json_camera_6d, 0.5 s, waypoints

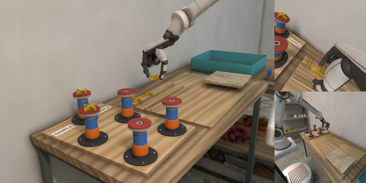R 81 -80 1296, 3 94 34, -80 -18 57, 32, tips 21 30 176, 21 102 178, 9 64 89, -14 60 80, -31 59 72. Base. Camera 1355, -4 -94 -34
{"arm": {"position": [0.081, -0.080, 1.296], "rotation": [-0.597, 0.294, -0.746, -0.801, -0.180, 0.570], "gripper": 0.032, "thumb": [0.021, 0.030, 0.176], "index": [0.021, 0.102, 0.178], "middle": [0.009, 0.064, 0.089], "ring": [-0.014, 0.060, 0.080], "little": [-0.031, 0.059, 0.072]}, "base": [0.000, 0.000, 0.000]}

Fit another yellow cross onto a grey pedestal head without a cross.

{"arm": {"position": [0.047, -0.032, 1.109], "rotation": [-0.586, 0.290, -0.757, -0.809, -0.169, 0.562], "gripper": 0.017, "thumb": [0.022, 0.041, 0.174], "index": [0.023, 0.092, 0.176], "middle": [0.009, 0.064, 0.089], "ring": [-0.015, 0.061, 0.079], "little": [-0.031, 0.059, 0.072]}, "base": [0.000, 0.000, 0.000]}
